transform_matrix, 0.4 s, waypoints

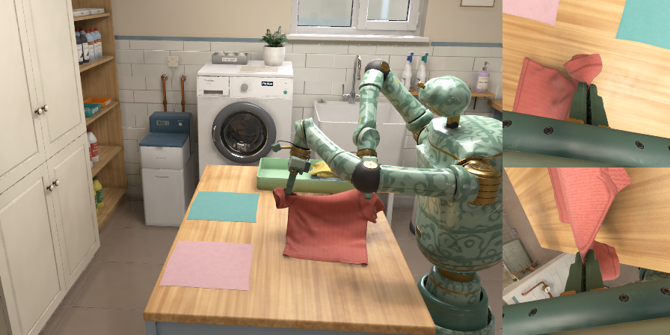R 361 57 137, 0 64 -77, -1 -77 -64, 2. L 625 54 145, 24 16 -96, 1 -99 -16, 3. Base. Camera 661 1496 778, 6 -93 -36, -100 -7 1
right matrix: 1.000 -0.008 0.003 0.361 -0.008 -0.766 0.643 0.057 -0.003 -0.643 -0.766 0.137; gripper: 0.002
left matrix: 0.970 0.012 0.242 0.625 -0.028 -0.987 0.158 0.054 0.241 -0.160 -0.957 0.145; gripper: 0.003
base: 0.000 0.000 0.000

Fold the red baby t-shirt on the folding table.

right matrix: 1.000 -0.009 0.003 0.360 -0.009 -0.767 0.642 0.058 -0.003 -0.642 -0.767 0.137; gripper: 0.000
left matrix: 0.970 0.012 0.243 0.624 -0.028 -0.987 0.158 0.055 0.242 -0.160 -0.957 0.146; gripper: 0.002
base: 0.000 -0.021 0.000
